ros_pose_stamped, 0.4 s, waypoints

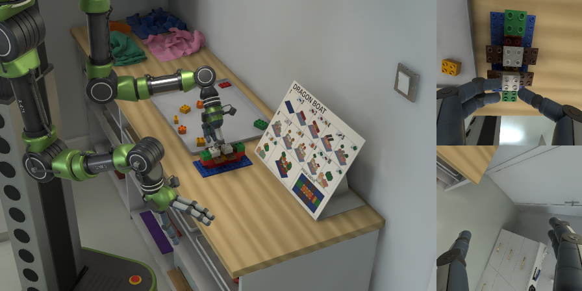R 560 -268 974, 75 -7 -66, 66 -5 75, 126, tips 0 -75 146, 12 74 147, -12 74 147. L 420 298 849, 2 -3 -100, 67 -75 3, 24, tips 0 21 129, 12 -20 130, -12 -20 130. Base. Camera 1057 -1452 2106, -28 78 -56, 94 33 0
right_pose: {position: {x: 0.5599, y: -0.2681, z: 0.9736}, orientation: {x: 0.670, y: 0.618, z: 0.276, w: 0.304}}
right_gripper: {position: 0.1261}
right_thumb: {thumb_x: 0.0000, thumb_y: -0.0749, thumb_z: 0.1456}
right_index: {index_x: 0.0115, index_y: 0.0737, index_z: 0.1467}
right_middle: {middle_x: -0.0115, middle_y: 0.0737, middle_z: 0.1467}
left_pose: {position: {x: 0.4202, y: 0.2977, z: 0.8494}, orientation: {x: 0.934, y: 0.357, z: 0.004, w: 0.016}}
left_gripper: {position: 0.0239}
left_thumb: {thumb_x: 0.0000, thumb_y: 0.0210, thumb_z: 0.1286}
left_index: {index_x: 0.0115, index_y: -0.0202, index_z: 0.1303}
left_middle: {middle_x: -0.0115, middle_y: -0.0198, middle_z: 0.1298}
base: {forward: 0.0000, left: 0.0000, turn_left: 0.000}

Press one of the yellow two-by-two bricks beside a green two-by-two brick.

right_pose: {position: {x: 0.5601, y: -0.2680, z: 0.9734}, orientation: {x: 0.670, y: 0.618, z: 0.276, w: 0.305}}
right_index: {index_x: 0.0115, index_y: 0.0736, index_z: 0.1468}
right_middle: {middle_x: -0.0115, middle_y: 0.0736, middle_z: 0.1467}
left_pose: {position: {x: 0.3786, y: 0.3467, z: 0.8684}, orientation: {x: 0.953, y: 0.301, z: 0.004, w: 0.007}}
left_gripper: {position: 0.0257}
left_thumb: {thumb_x: 0.0000, thumb_y: 0.0219, thumb_z: 0.1295}
left_index: {index_x: 0.0115, index_y: -0.0209, index_z: 0.1303}
left_middle: {middle_x: -0.0115, middle_y: -0.0206, middle_z: 0.1307}
base: {forward: 0.0001, left: -0.0001, turn_left: -0.001}
